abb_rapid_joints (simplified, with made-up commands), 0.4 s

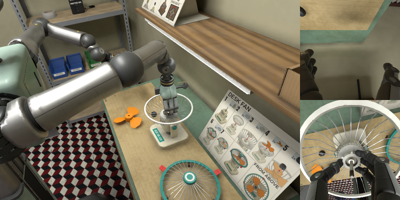R joints 101 -3 -117 58 -72 24 -110, 622 6 199, -1 1 -100, -14 -99 -1, 39, tips 0 -25 144, 23 22 145, 0 32 147, -23 18 145. L joints 111 80 -124 129 -40 -44 28, 572 376 256, 76 11 -64, -3 99 13, 126, tips 0 92 134, 23 -91 135, 0 -90 136, -23 -90 136. Torso joints 803. Base. Camera 310 -695 850, 24 75 -61, 92 -37 -10
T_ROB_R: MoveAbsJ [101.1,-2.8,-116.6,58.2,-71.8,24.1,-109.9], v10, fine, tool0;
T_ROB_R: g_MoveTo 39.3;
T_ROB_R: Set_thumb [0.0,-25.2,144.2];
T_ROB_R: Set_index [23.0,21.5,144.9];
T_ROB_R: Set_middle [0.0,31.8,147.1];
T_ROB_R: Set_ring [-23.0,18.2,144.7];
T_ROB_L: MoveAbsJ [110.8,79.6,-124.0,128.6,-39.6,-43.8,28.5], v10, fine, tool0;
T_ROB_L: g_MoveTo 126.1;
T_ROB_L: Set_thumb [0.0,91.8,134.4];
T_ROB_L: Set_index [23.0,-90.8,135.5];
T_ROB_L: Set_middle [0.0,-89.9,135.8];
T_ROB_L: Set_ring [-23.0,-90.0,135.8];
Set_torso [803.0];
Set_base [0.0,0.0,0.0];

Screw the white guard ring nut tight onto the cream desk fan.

T_ROB_R: MoveAbsJ [100.5,-2.9,-115.9,56.9,-72.5,23.4,-60.9], v20, fine, tool0;
T_ROB_R: g_MoveTo 24.4;
T_ROB_R: Set_thumb [0.0,-9.7,139.2];
T_ROB_R: Set_index [23.0,12.3,142.2];
T_ROB_R: Set_middle [0.0,8.3,140.3];
T_ROB_R: Set_ring [-23.0,24.0,146.6];
T_ROB_L: MoveAbsJ [110.9,79.6,-123.9,128.7,-40.0,-43.7,28.7], v10, fine, tool0;
T_ROB_L: Set_thumb [0.0,92.2,134.2];
T_ROB_L: Set_index [23.0,-90.6,135.3];
T_ROB_L: Set_middle [0.0,-90.2,135.6];
T_ROB_L: Set_ring [-23.0,-90.9,135.1];
Set_torso [801.5];
